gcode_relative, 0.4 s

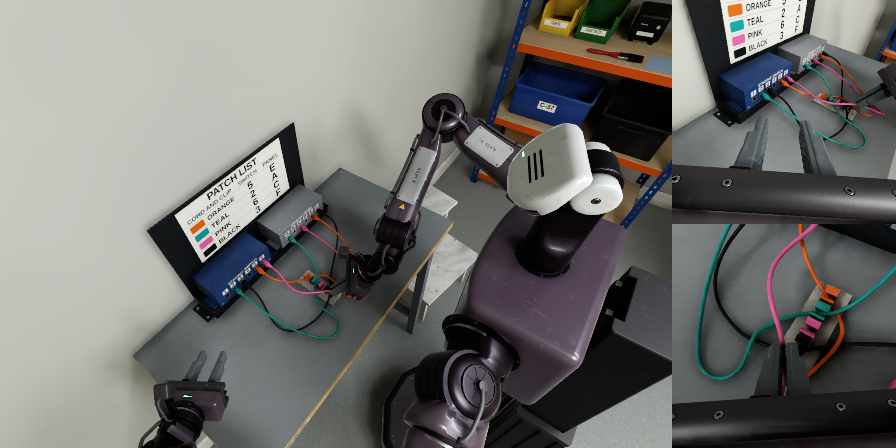R 446 72 61, 54 37 -75, 57 -82 0, 4. L 484 414 231, 52 -76 -38, -82 -57 0, 31. Base. Camera 83 458 965, 43 -49 -76, -79 -61 -6

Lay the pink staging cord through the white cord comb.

T1 G91 G1 X12.7 Y-5.6 Z3.2 A-1.4 B2.6 C14.8 S0.0
T2 G91 G1 X0.1 Y0.4 Z-0.2
